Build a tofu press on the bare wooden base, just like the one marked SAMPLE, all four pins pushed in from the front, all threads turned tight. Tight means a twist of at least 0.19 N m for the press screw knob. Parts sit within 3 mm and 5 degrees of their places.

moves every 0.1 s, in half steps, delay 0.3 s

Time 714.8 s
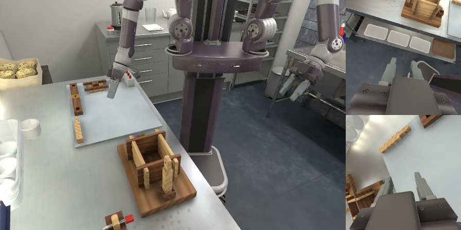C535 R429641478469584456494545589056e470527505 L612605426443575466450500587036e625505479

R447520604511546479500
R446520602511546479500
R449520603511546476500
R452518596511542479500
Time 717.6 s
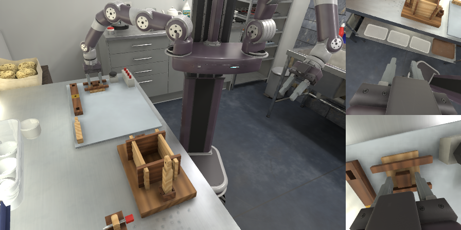C535 R390664548501600500592499540056e436557533 L611605426443575466450501587036e625506480

R502498499500500500460
R502498499500500500460
R500498500500500500462
hold
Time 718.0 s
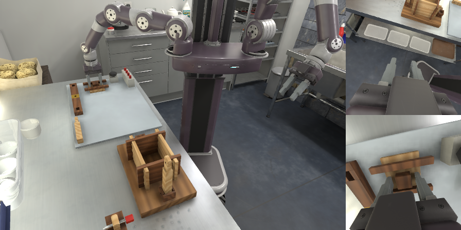C535 R390665548501600500592499540038e436558533 L612605426443575466450501587036e625506480

hold
R503498501
hold
hold
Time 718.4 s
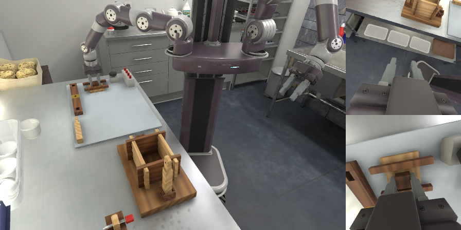C535 R390665548501600500592499540035e436558533 L612605426443575466450501587036e625506480

hold
R502498499
hold
hold
